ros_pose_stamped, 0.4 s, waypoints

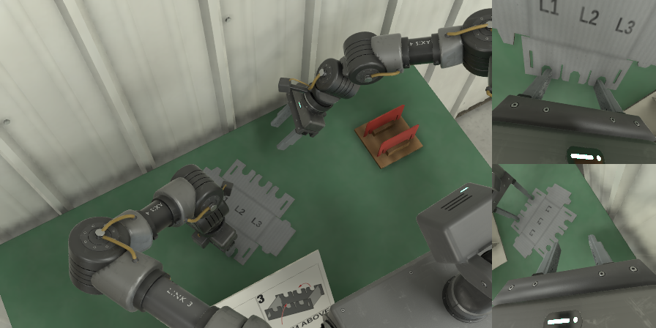R 577 9 101, 8 62 -78, 95 -28 -12, 54. L 450 250 12, 0 0 -100, -92 -40 0, 81. Camera 14 324 1423, 37 -15 -92, -46 -88 -5
right_pose: {position: {x: 0.5767, y: 0.0088, z: 0.1014}, orientation: {x: -0.767, y: -0.550, z: -0.227, w: 0.242}}
right_gripper: {position: 0.0539}
left_pose: {position: {x: 0.4502, y: 0.2499, z: 0.0120}, orientation: {x: -0.836, y: 0.549, z: 0.001, w: 0.001}}
left_gripper: {position: 0.0808}

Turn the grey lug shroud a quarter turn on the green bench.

right_pose: {position: {x: 0.5768, y: 0.0087, z: 0.1015}, orientation: {x: -0.767, y: -0.550, z: -0.226, w: 0.242}}
left_pose: {position: {x: 0.4924, y: 0.2199, z: 0.0109}, orientation: {x: -0.717, y: 0.697, z: -0.002, w: 0.000}}
left_gripper: {position: 0.0709}
